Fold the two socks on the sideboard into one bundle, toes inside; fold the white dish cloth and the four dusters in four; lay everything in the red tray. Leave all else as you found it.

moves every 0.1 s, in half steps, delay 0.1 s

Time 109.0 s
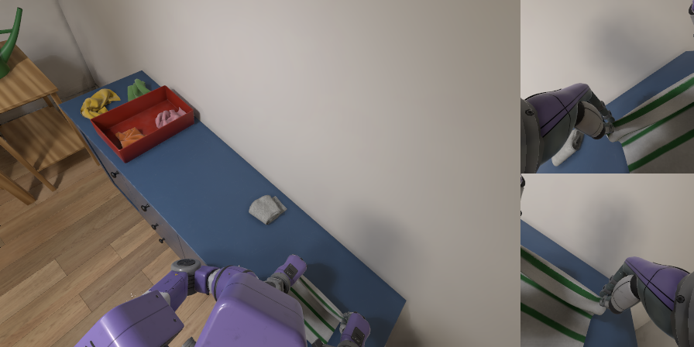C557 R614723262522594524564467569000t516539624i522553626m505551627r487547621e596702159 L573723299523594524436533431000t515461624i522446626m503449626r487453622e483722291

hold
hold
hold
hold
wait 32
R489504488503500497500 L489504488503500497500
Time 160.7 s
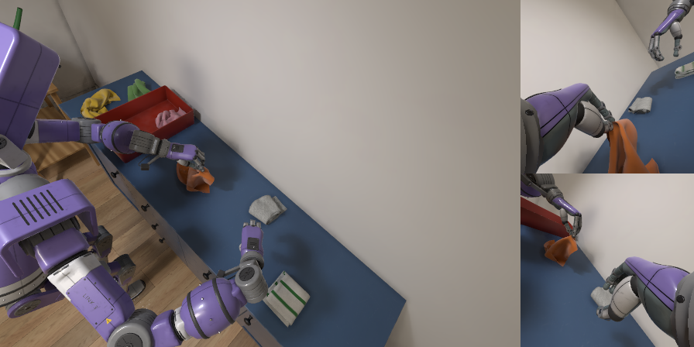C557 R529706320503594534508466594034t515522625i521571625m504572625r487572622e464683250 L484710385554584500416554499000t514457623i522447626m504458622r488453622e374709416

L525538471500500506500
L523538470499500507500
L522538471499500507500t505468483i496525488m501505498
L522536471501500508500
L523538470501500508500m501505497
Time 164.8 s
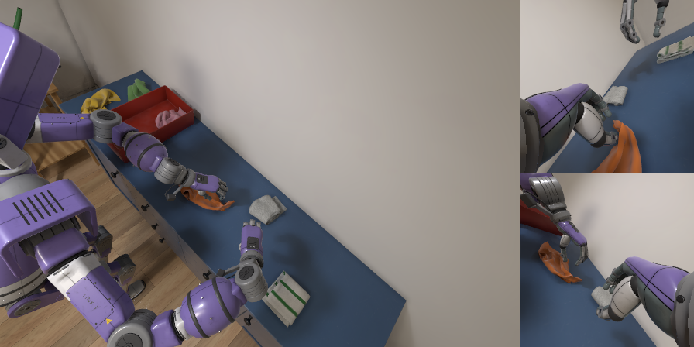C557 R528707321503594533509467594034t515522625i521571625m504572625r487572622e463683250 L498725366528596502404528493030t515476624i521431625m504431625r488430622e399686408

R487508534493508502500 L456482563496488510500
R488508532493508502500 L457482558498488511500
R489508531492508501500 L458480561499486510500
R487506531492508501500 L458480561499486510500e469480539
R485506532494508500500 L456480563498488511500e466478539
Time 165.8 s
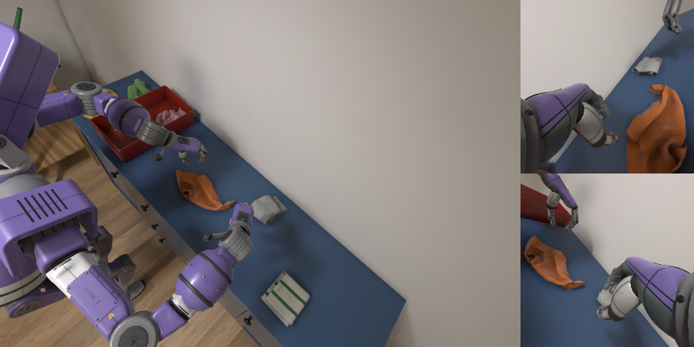C557 R521711338504598519523481595034t515522625i521571625m504572625r487572622e467673250 L474715399511599503406512468030t515476624i521431625m504431625r488430622e381678429

R489504538490508502500 L459492557498486506500
R489502538489510504500 L462492557498486506500
R489504538489510504500 L462494557498484506500
R489506538490508505500 L462494557498484506500
R489506538490508505500 L460494558498486506500
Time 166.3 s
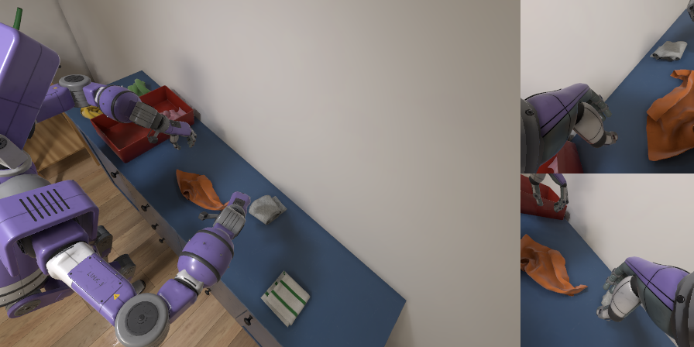C557 R518712347503600509532491594034t515522625i521571625m504572625r487572622e474652257 L463712415505600502410505456030t515476624i521431625m504431625r488430622e370677436

R489506538490510502500 L462496557498486506500e462486517
R490504536490508502500 L464496554498486506500
R493502523 L477496533
R499502507499502502500
R501500498 L501498498500498500500
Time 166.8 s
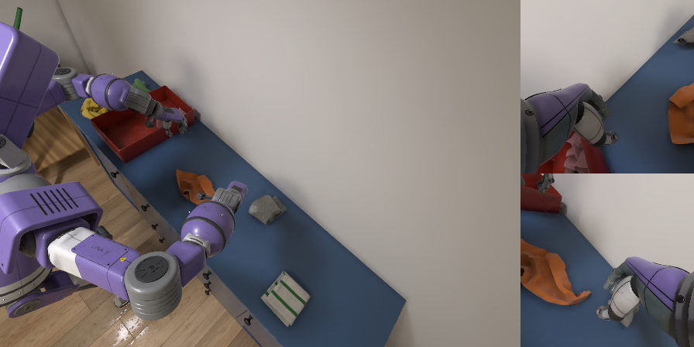C557 R515714356500600500538500593034t515522625i521571625m504572625r487572622e478636271 L453711429500600500416500446030t515476624i521431625m504431625r488430622e361675440

hold
hold
hold
hold
R481508518500486500500t500502500r500498500
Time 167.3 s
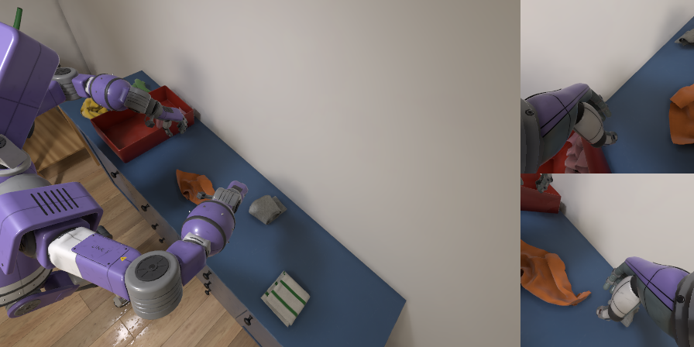C557 R515714356500600500538500592034t515522625i521571625m504572625r487572622e478636272 L453711428500600500417500445030t515476624i521431625m504431625r488430622e361674440

R463516539500470500500t500507499i500497500m500499500
R457518550500464500500t500502500i500499500m500498500
R460518550501466498500t500505499i500498500
R458518548501466498500t500498500
R458516548502466501500m500499500
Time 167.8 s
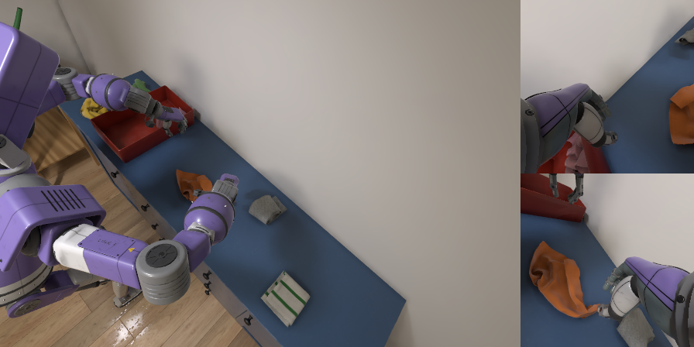C557 R505718367500600500512500599027t515527624i521569625m504570625r487570622e482639281 L453711428500600500417500445030t515476624i521431625m504431625r488430622e361674440

R458518548502466501500
R459518547500466500500i500501500
R459518547500466500500
R459518547502466501500
R462522541502468501500
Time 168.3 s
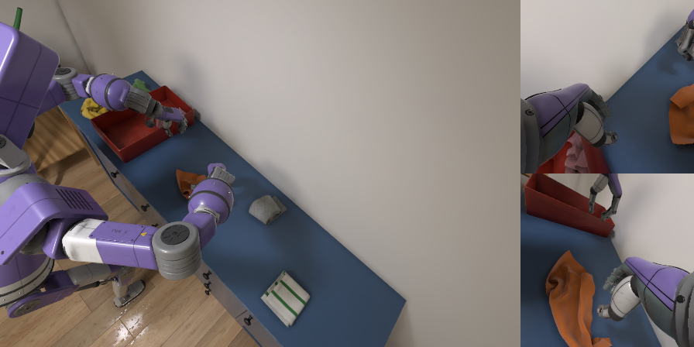C557 R495722379500600500483501598029t515525624i521569625m504569625r487570622e485643291 L453711428500600500417500445030t515476624i521431625m504431625r488430622e361674440

R466524534500470500500
R471524530500472500500
R471526530502472501500
R471526530502472501500
R471526530500470500500
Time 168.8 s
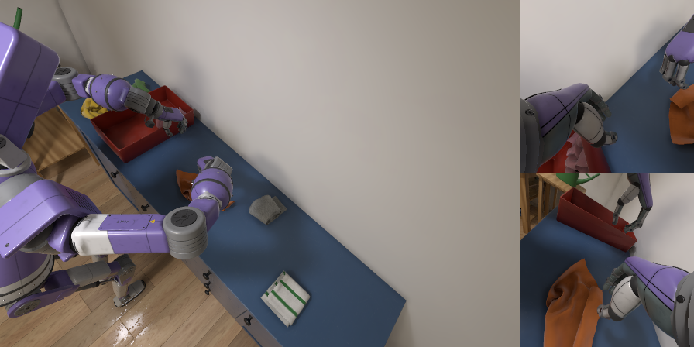C557 R485729390499600500453500588030t515525624i521570625m504569625r487570622e487651305 L453711428500600500417500445030t515476624i521431625m504431625r488430622e361674440

R471524530501470498500
R471524528501474498500
R483522517500486500500
R496522505
R500520500
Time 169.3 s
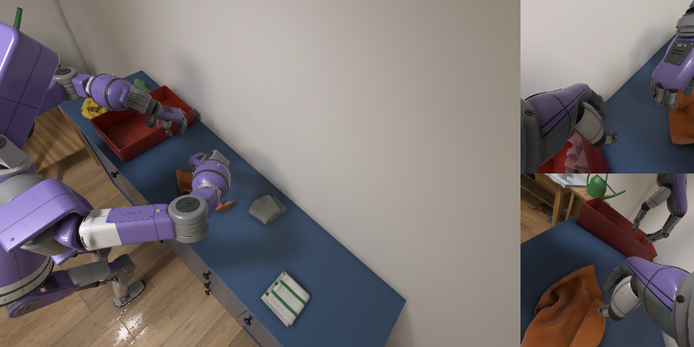C557 R479735396500600500436500576030t515525624i521570625m504569625r487570622e487656314 L453711428500600500417500445030t515476624i521431625m504431625r488430622e361674440

R500518500
R500518500
R500520500
R500520500
R500518500500498500500
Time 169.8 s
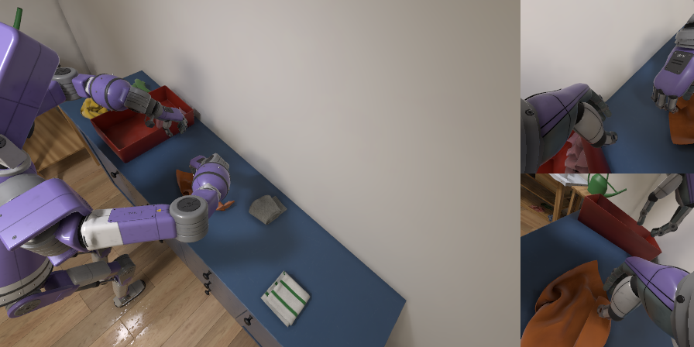C557 R479741396500600500436500577030t515525624i521570625m504569625r487570622e487660315 L453711428500600500417500445030t515476624i521431625m504431625r488430622e361674440

R500512500
hold
hold
hold
R500482500
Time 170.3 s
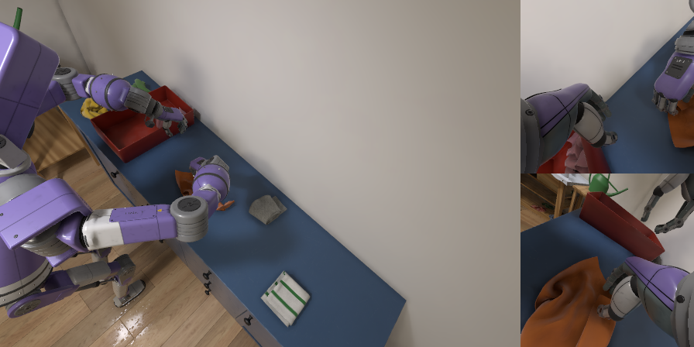C557 R479743396500600500435500576030t515525624i521570625m504569625r487570622e486661315 L453711428500600500417500445030t515476624i521431625m504431625r488430622e361674440

R500466500
R500460500
R502462494500502500500
R513458469503512503500
R526454440509524505500
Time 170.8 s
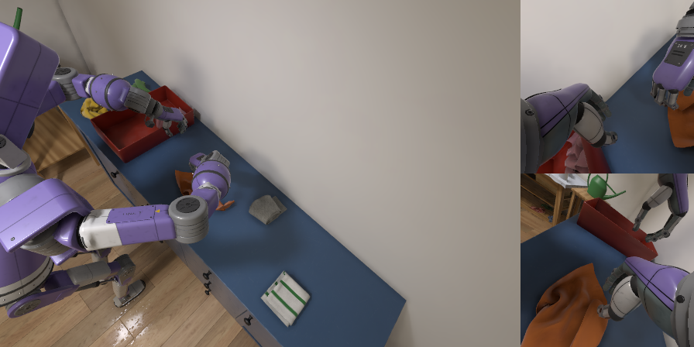C557 R479734395500600500436500577030t515525624i521570625m504569625r487570622e487656313 L453711428500600500417500445030t515476624i521431625m504431625r488430622e361674440

R532452427512528505500
R531450424510528506500
R530452428510528506500
R530452428510530506500
R530452426510530506500
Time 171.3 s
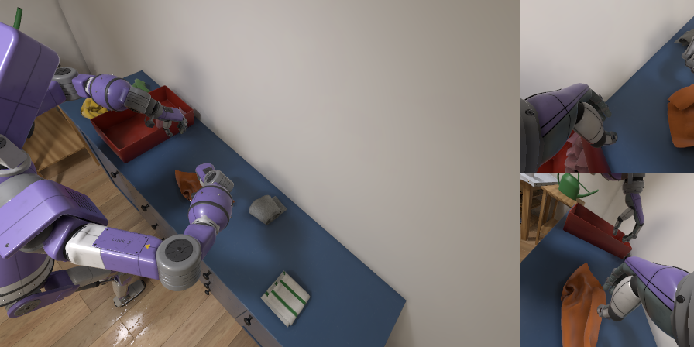C557 R487721376497599511459488590030t515525624i521570625m504569625r487570622e486652285 L453711428500600500417500445030t515476624i521431625m504431625r488430622e361675440

R529456430508526507500
R518472458505516504500
R505492488
hold
hold
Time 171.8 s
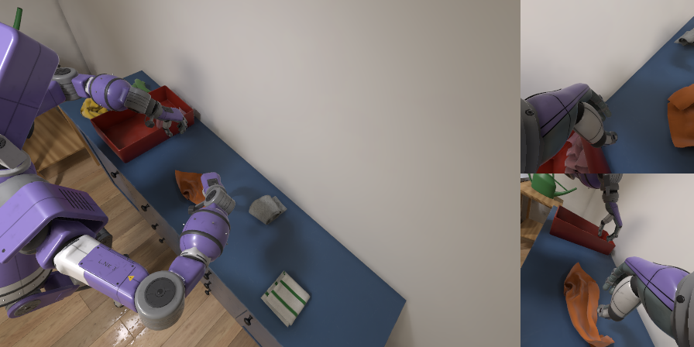C557 R492714365495598517474482595030t515525624i521570625m504569625r487570622e479654267 L453711428500600500417500445030t515476624i521431625m504431625r488430622e361675440

hold
R501500498
R505500494
R510498488498502499500
R517498483497506497500
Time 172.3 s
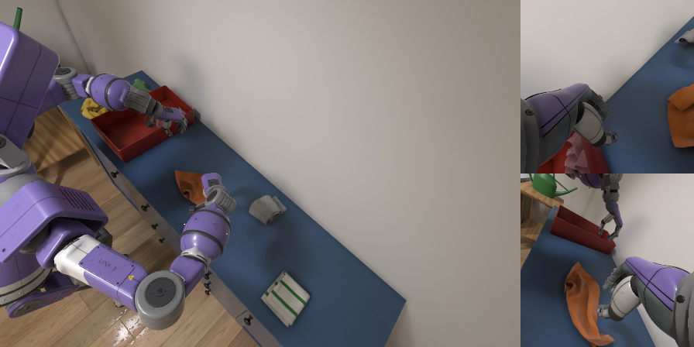C557 R493713363496599517475483595030t515525624i521570625m504569625r487570622e479654266 L453711428500600500417500445030t515476624i521431625m504431625r488430622e361674440

R522498477497506497500e492496485 Le499500502
R525500471498506496500e489498482
R527500465500508497500e486504480
R528502461498510499500e485508474
R531504458497510497500e485510474 Le502498501
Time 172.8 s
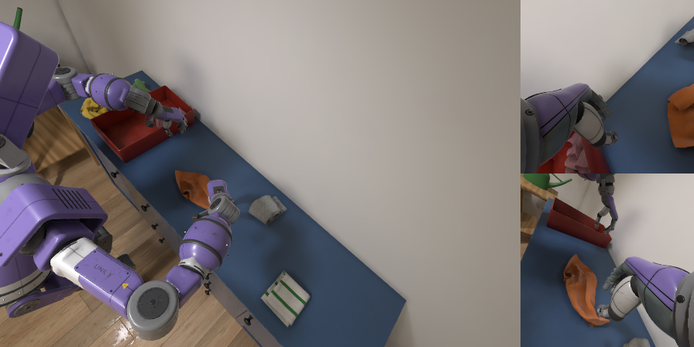C557 R499713356499599515480485597030t515525624i521570625m504569625r487570622e477654262 L453711428500600500417500445030t515476624i521431625m504431625r488430622e361674440

R530506457497510500500e484516476
R527506457499512502500e483524474
R523512459499510502500e483524474
R520518462499510502500e484528478
R515524468499508504500e485528484
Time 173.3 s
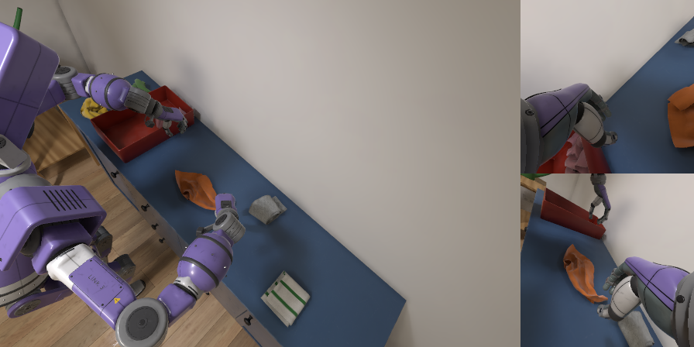C557 R507716344500599514491486599030t515525624i521570625m504569625r487570622e471661253 L453711428500600500417500445030t515476624i521431625m504431625r488430622e361674440

R507526477502506507500e488522490
R501530487503504508500e487556494 Le498500499
R494532498503500508500e490572502
R486544517504496511500e495582515
R477548533502492513500e503578527
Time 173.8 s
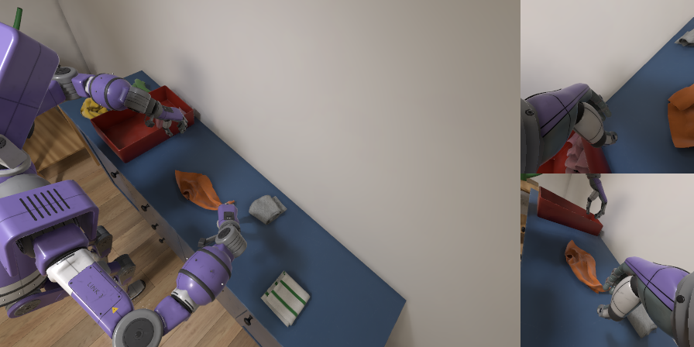C557 R507723340495599516495484599030t515525624i521570625m504569625r487570622e469668251 L453711428500600500417500445030t515476624i521431625m504431625r488430622e361674440

R475536544504490511500e508560533
R474528549503488508500e510550538
R470522559503484505500e513546546
R466518566502482504500e516540551
R464510569502480501500e520532557
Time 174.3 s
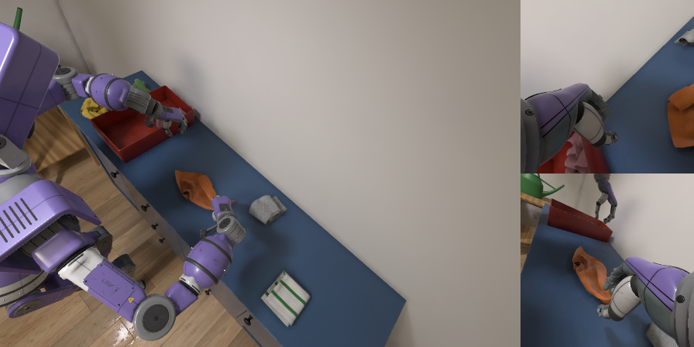C557 R499732353484597517485481597030t515524624i521570625m504569625r487570622e471686261 L453711428500600500417500445030t515476624i521431625m504431625r488430622e361674440

R464504572502476501500e521524561
R463498574500476500500e523516568
R465494571498476496500e522508567
R465488568497476492500e522500567
R468486562495476490500e522494564
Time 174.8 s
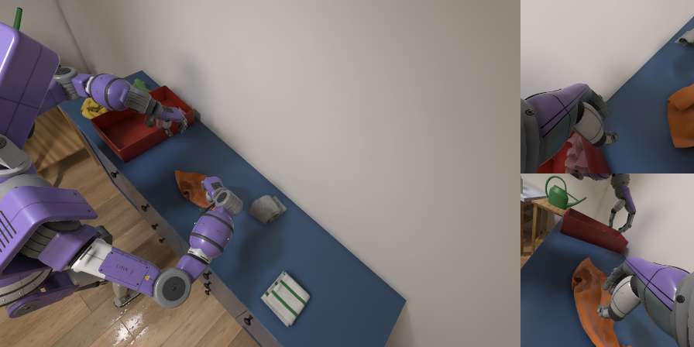C557 R489731374483598511461483591030t515525624i521570625m504569625r487570622e478691282 L453711428500600500417500445030t515476624i521431625m504431625r488430622e361674440

R471484557496476489500e519488561
R474482551496478489500e518484558
R478482544495482488500e515480553
R483484535495484488500e512480545
R485482532496486489500e510480540
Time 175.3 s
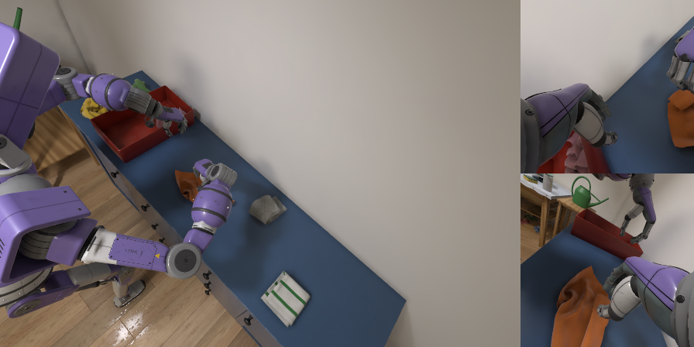C557 R483727386491599504444491583030t515525624i521570625m504569625r487570622e482688295 L453711428500600500417500445030t515476624i521431625m504431625r488430622e361674440

R489486525495488490500e508482533
R492486522495490490500e506482529
R494488516497492492500e504486522
R496494510500494494500e504490514
R498496506
